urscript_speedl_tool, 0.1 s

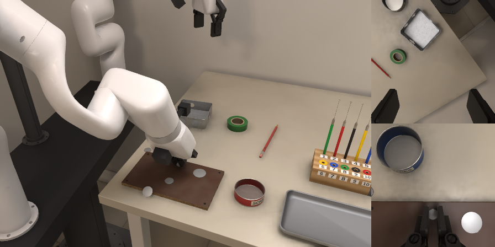R -23 524 639, 17 88 44, 93 0 -38, 11. L 60 296 951, 0 100 -1, -46 1 89, 89. Camera 566, 0 55 83, 100 1 0

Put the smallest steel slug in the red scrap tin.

speedl(in_tool([-0.007, -0.005, 0.011, 0.00, 0.00, 0.00]), a=5) # right
rq_move(224) # right
speedl(in_tool([0.000, 0.000, 0.000, 0.00, 0.00, 0.00]), a=5) # left
rq_move(0) # left
